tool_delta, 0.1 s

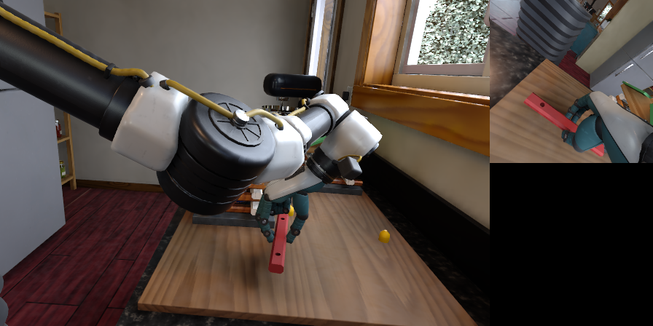R 85 296 546, -2 100 1, -99 -2 14, 18, tips 15 29 124, 23 63 125, 6 62 125, -10 40 59, -21 40 54. Base. Camera 366, 2 28 96, 100 -6 0

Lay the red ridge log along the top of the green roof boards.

R471483452501497512485t502524491i499489496m500489495r500501499l500501499
